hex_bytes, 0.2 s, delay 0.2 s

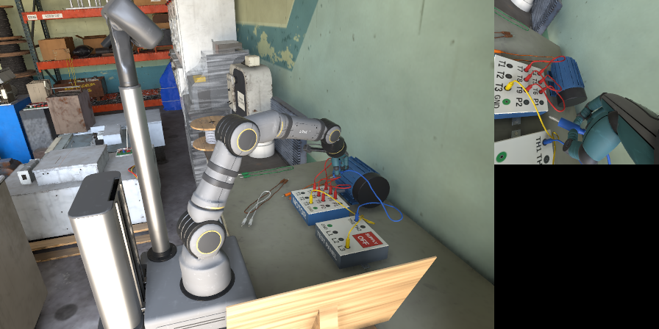R 287 525 1040, 9 99 -6, 62 0 79, 1, tips 15 28 90, 16 47 91, 6 38 53. Base. Camera 764, -2 41 91, 100 6 0

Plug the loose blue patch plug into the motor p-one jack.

999A9D9937ED36B8FAFFF800800800800800800800800800800800800
